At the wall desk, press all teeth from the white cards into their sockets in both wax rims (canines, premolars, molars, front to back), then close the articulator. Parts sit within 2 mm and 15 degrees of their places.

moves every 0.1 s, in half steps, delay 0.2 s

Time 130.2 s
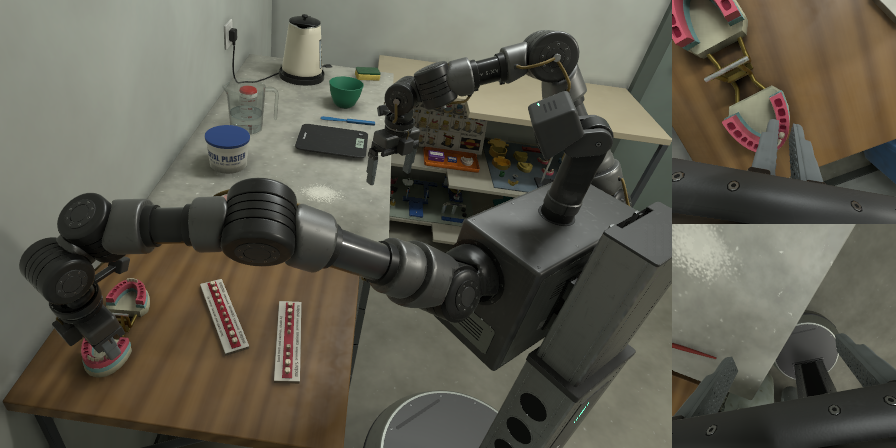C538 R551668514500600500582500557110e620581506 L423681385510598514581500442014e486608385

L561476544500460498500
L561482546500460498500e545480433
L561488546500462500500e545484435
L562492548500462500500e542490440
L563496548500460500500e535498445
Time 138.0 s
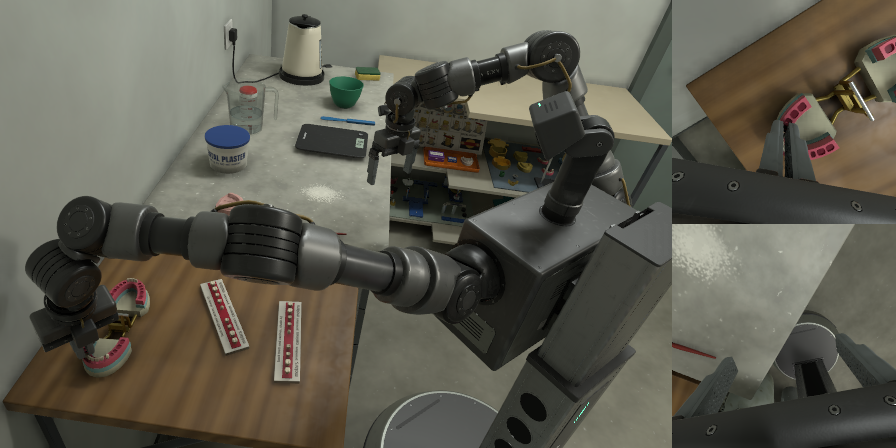C538 R551668514500600500582500557110e620581506 L410685383488598513576501565005e485614377

hold
L500498500
L505486503498502500500
L512472508498504498500
L531460520498506498500
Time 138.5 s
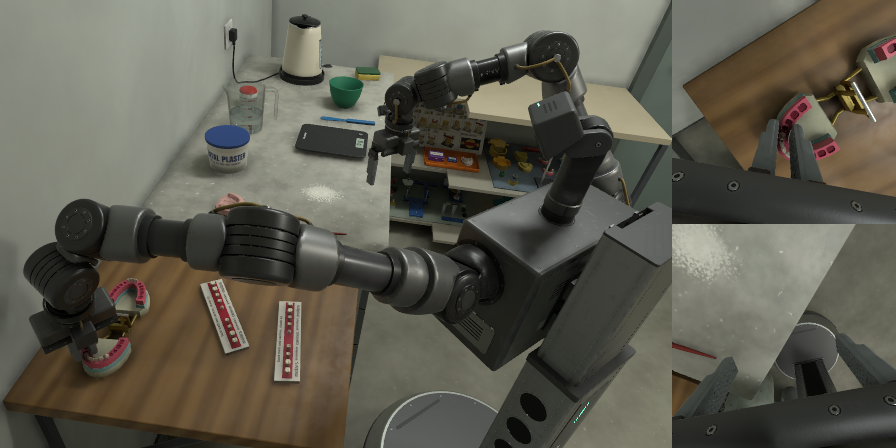C538 R551668514500600500582500557110e620581506 L410686383489599513576500565014e485614378

L552458532495508497500
L573462546495512495500
L590470556493512495500e549448471
L597480563495512495500
L602488564493512495500
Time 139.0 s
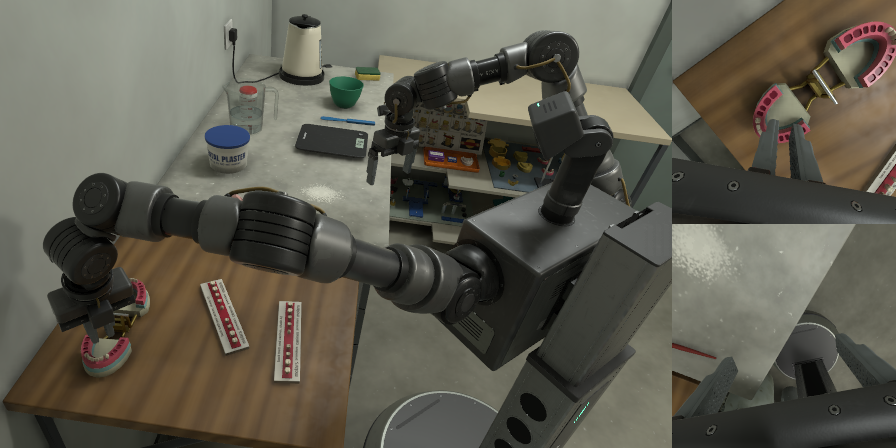C538 R551668514500600500582500557110e620581506 L421678390492599511580500560014e493604374

L599496562495512495500
L600502564495512495500
L600508566495512495500
L597514563492512493500
L586520555492510493500
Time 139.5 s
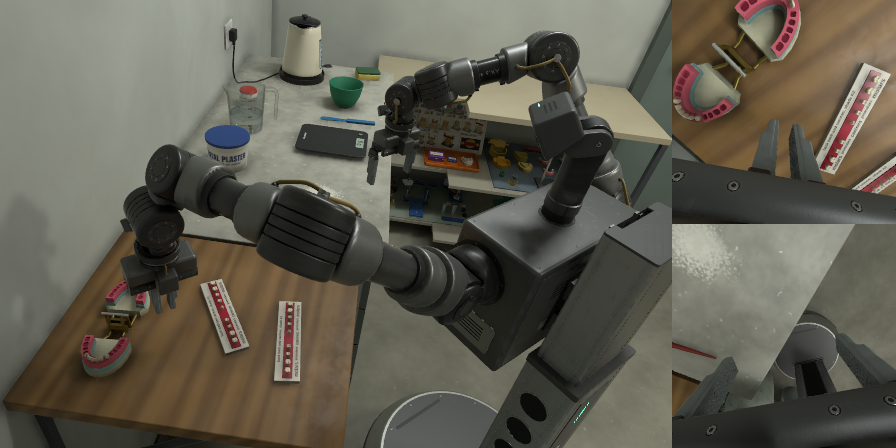C538 R551668514500600500582500557110e620581506 L447676407496600506586501551014e501598367

L571524546495510495500
L548528531495510495500
L528526516497510497500
L512518508
L505508503500502498500
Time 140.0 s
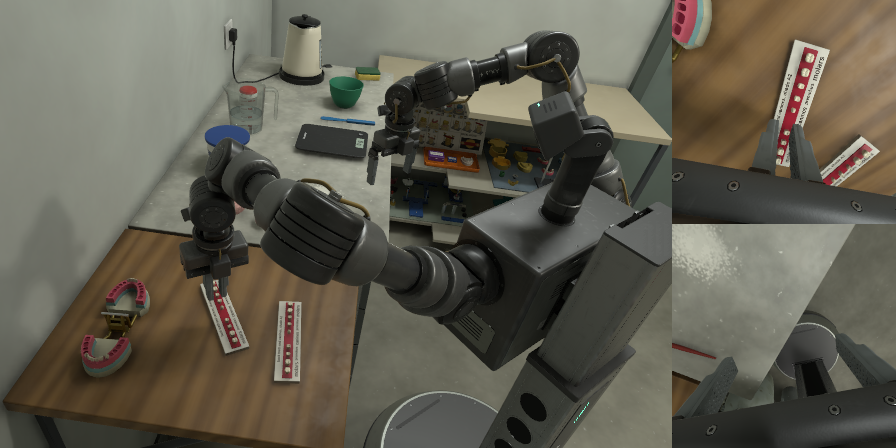C538 R551668514500600500582500557110e620581506 L462681416499600500590501544014e501598368

hold
hold
hold
L500518502
L500536502e487514499
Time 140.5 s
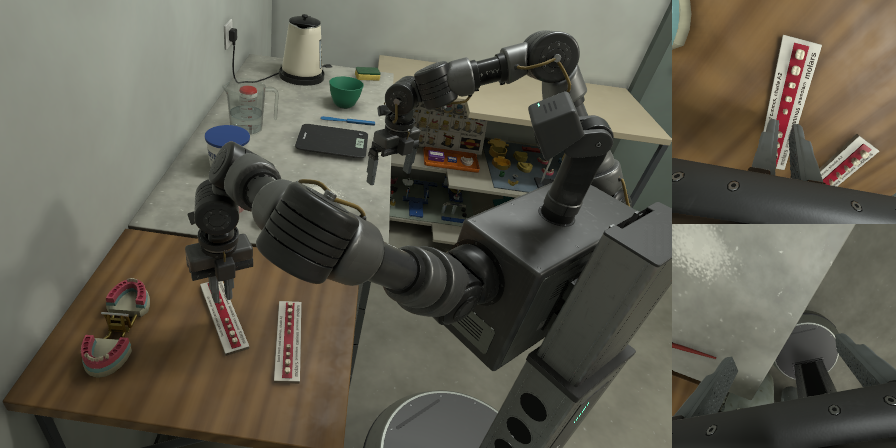C538 R551668514500600500582500557110e620581506 L463683416500600500591500542014e500599368

L500544500
L500534500
L500522500
L500514502
hold
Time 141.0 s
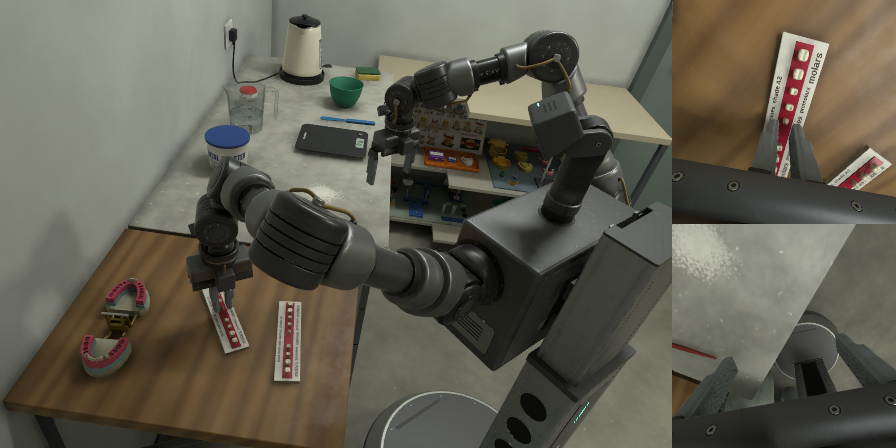C538 R551668514500600500582500557110e620581506 L462691417500600500591500542014e497602368

hold
hold
L502498500500500500495
hold
L502500500500500500497
L500500500500500500497
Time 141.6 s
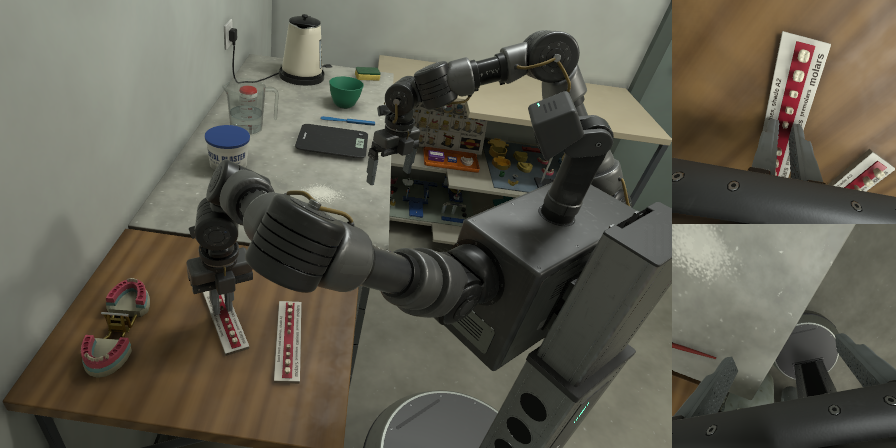C538 R551668514500600500582500557110e620581506 L463691417500600500591500542007e497603368

hold
hold
L500500500500500500497
L500500500500500500504
hold
hold
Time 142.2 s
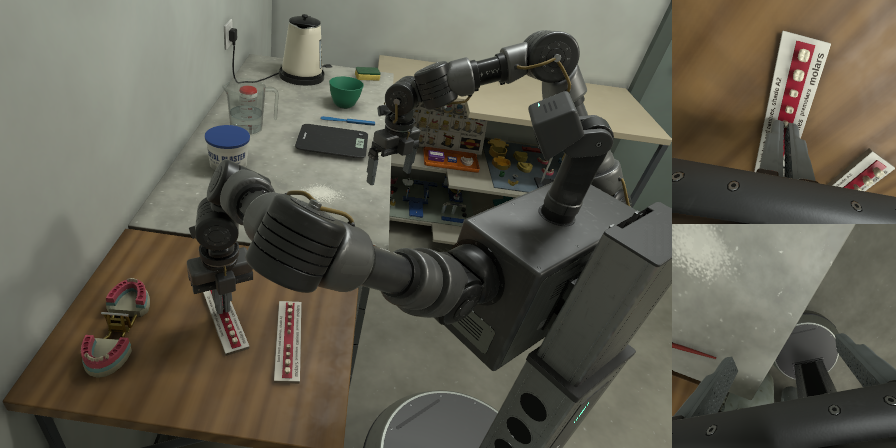C538 R551668514500600500582500557110e620581506 L463691417500600500591500542004e497603368

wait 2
L500488500500498500500
L496472501500496500500
L486452503500492500500
L475442505500488500500
L449440509500484500500
L425448514500484500500
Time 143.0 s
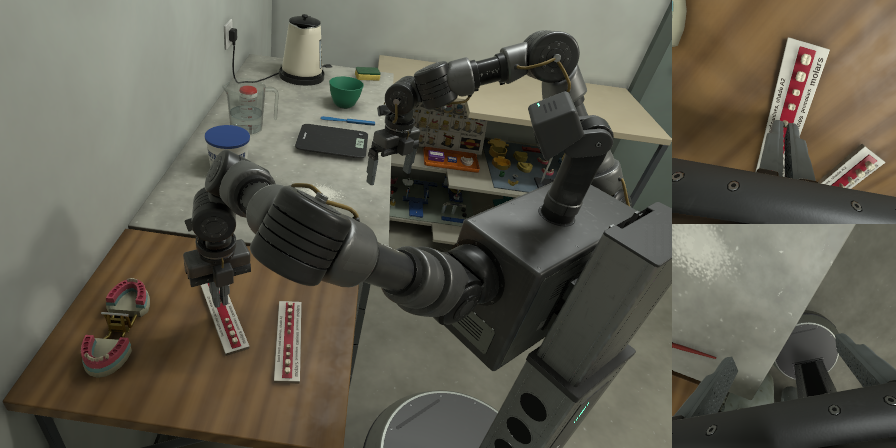C538 R551668514500600500582500557110e620581506 L459682417500600500588500548004e499599370

L406464518500484500500
L400480519500484502500
L396494520500484502500
L397500518500484502500
L409504515498484502500
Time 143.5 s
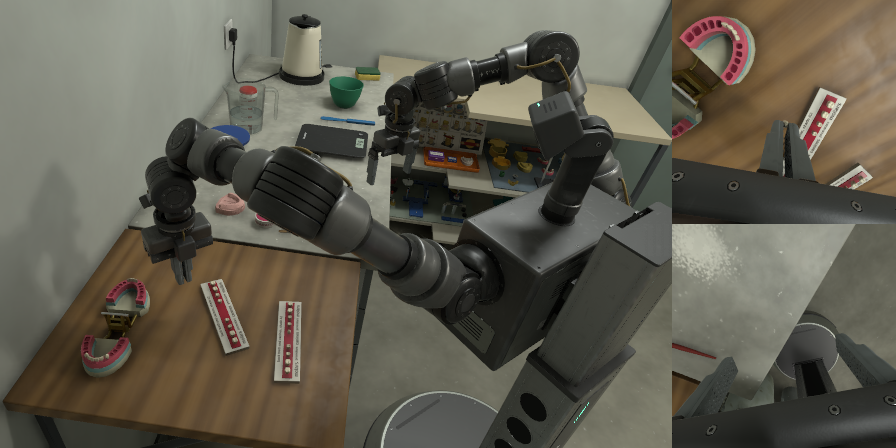C538 R551668514500600500582500557110e620581506 L439676421501600500581499558004e494596388

L423504512498484502500
L445504510500486502500
L462502506500488502500
L480502502
hold
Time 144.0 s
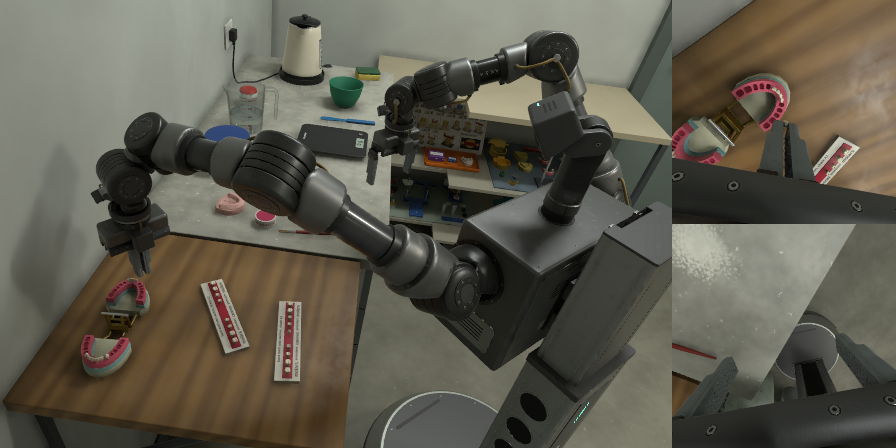C538 R551668514500600500582500557110e620581506 L422677424500600500574500568004e486603406

hold
hold
L502516500
L502534502
L500540500
L500532500
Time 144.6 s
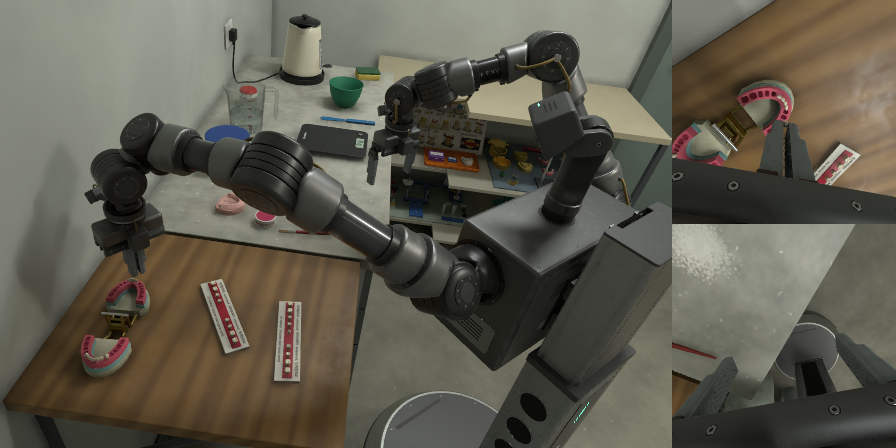C538 R551668514500600500582500557110e620581506 L421680424499600500573500568004e485604405

L500522500
L502516502
L500510500
L500510500
L500508500
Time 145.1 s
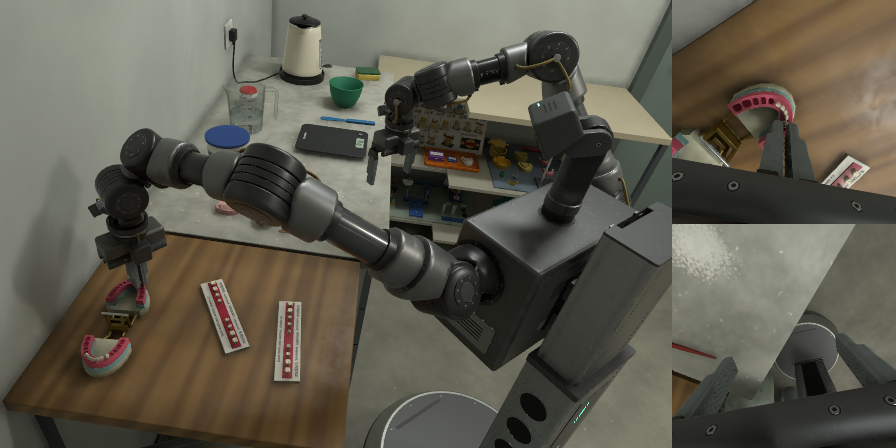C538 R551668514500600500582500557110e620581506 L421685424499600500573500568004e484607403

hold
hold
L500506500500500498510
hold
hold
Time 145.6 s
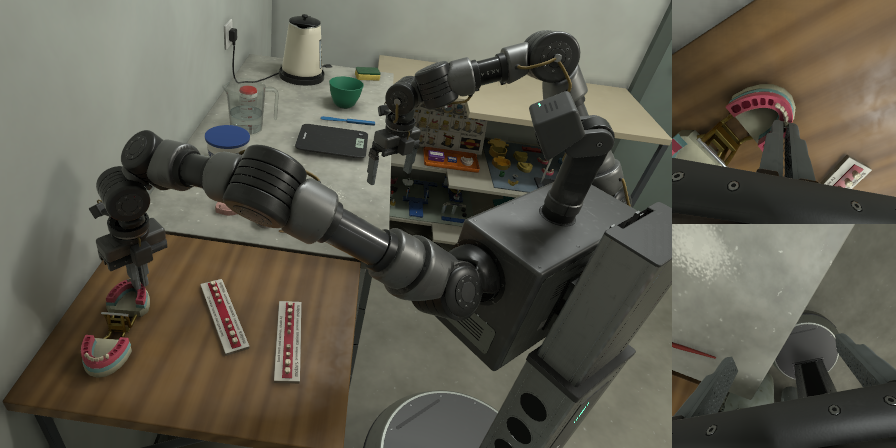C538 R551668514500600500582500557110e620581506 L421685424499600500573501568005e484607403

hold
L502498500
L508488498500504500500
L516474497500508500500
L539462490500516500500
L562458483500522500500
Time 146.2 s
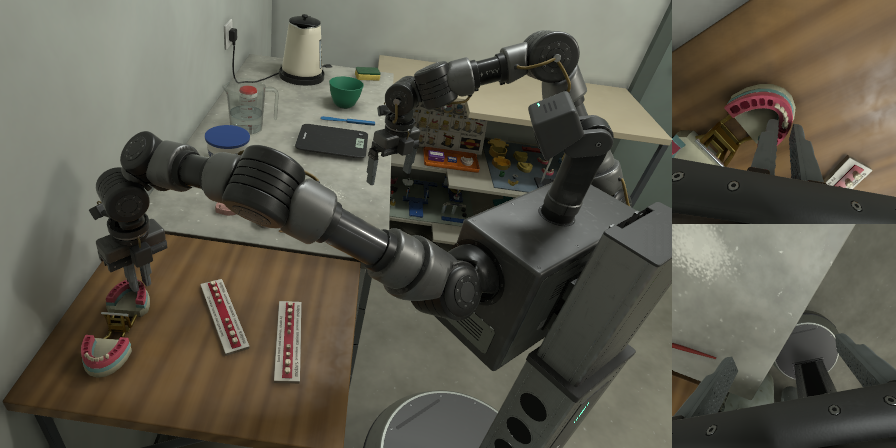C538 R551668514500600500582500557110e620581506 L422685424500600500574500567014e484606402

L591464474500526500500
L606470469500526500500
L618480467500526500500e559466395
L620486466500526498500
L620492468500526498500
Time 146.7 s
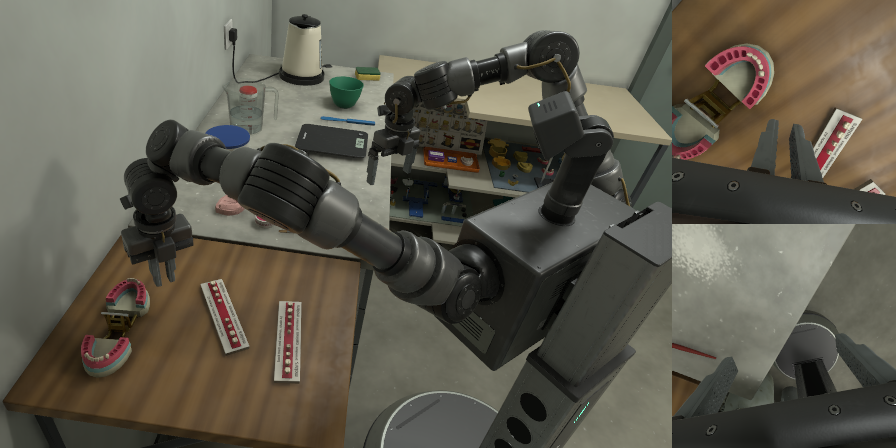C538 R551668514500600500582500557110e620581506 L443677418499600500586501550014e496596382

L620496468500526498500
L622502466500528498500
L621506466500528498500
L620510466500526498500
L618516468500526498500
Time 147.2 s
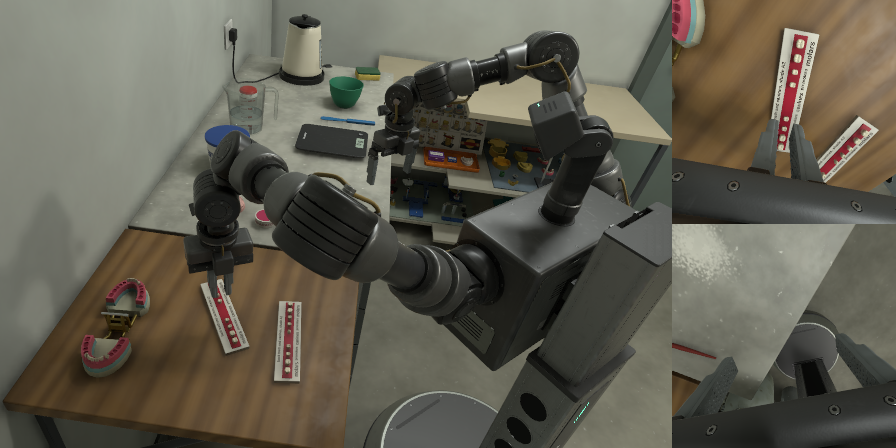C538 R551668514500600500582500557110e620581506 L469676411499600500595501532014e509595360

L602520472500526498500
L585522476500526498500
L558524483500524498500
L537524490500520498500
L518516496500512498500
